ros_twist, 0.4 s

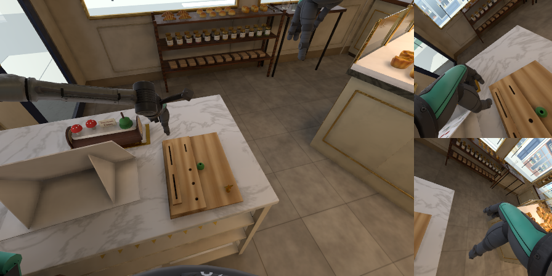R 588 -154 440, 0 0 -100, 100 0 0, 96, tips 15 -12 123, 21 106 124, 4 106 125, -13 107 122, -28 104 102. L 533 205 171, 3 -7 -100, -93 -36 0, 26, tips 15 -18 124, 15 -75 125, 6 -43 75, -10 -40 66, -22 -39 60. Base. Camera 81 9 625, 67 8 -74, 12 -99 0

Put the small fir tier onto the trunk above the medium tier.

right_twist: {linear: {x: 0.000, y: 0.000, z: 0.000}, angular: {x: 0.00, y: 0.00, z: 0.00}}
right_gripper: {position: 0.096}
right_thumb: {thumb_x: 0.000, thumb_y: 0.000, thumb_z: 0.000}
right_index: {index_x: 0.000, index_y: 0.000, index_z: 0.000}
right_middle: {middle_x: 0.000, middle_y: 0.000, middle_z: 0.000}
right_ring: {ring_x: 0.000, ring_y: 0.000, ring_z: 0.000}
right_little: {little_x: 0.000, little_y: 0.000, little_z: 0.000}
left_twist: {linear: {x: -0.070, y: -0.182, z: -0.099}, angular: {x: 0.07, y: 0.04, z: 0.00}}
left_gripper: {position: 0.026}
left_thumb: {thumb_x: 0.000, thumb_y: 0.000, thumb_z: 0.000}
left_index: {index_x: 0.000, index_y: 0.000, index_z: 0.000}
left_middle: {middle_x: 0.000, middle_y: 0.000, middle_z: 0.000}
left_ring: {ring_x: 0.000, ring_y: 0.000, ring_z: 0.000}
left_little: {little_x: 0.000, little_y: 0.000, little_z: 0.000}
cmd_vel: {linear: {x: 0.000, y: 0.000}, angular: {z: 0.000}}
